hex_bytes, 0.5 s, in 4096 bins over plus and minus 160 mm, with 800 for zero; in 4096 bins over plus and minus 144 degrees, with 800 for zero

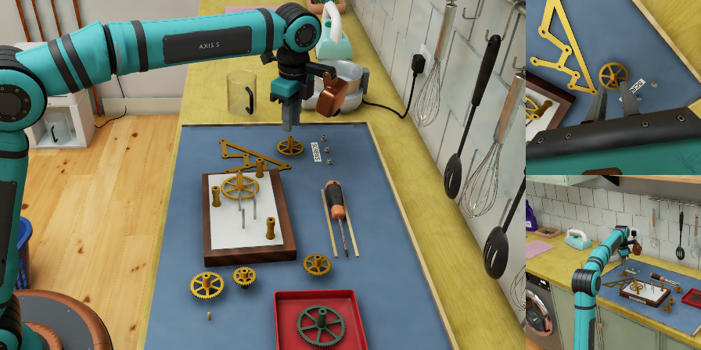R 68 602 989, 0 100 0, 57 1 82, 23. Camera 694, 0 61 80, 100 -1 0

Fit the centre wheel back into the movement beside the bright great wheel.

8047FE8407FD801805C96
